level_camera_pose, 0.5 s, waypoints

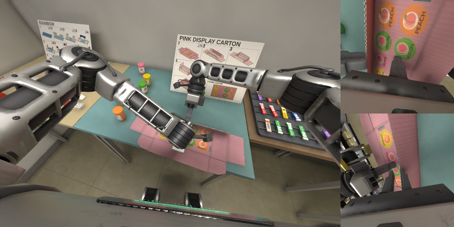R 78 410 287, -18 84 -51, 28 54 80, 17. L 58 466 231, 14 90 42, -30 44 -85, 0. Base. Head 6 52. Camera 481, 0 79 62, 100 0 0
R519603322482584449528554580017 L515616308514590542470544415000 B500500500 E500500

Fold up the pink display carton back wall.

R520607322483585451528552580023 L515619308514590541470544415000
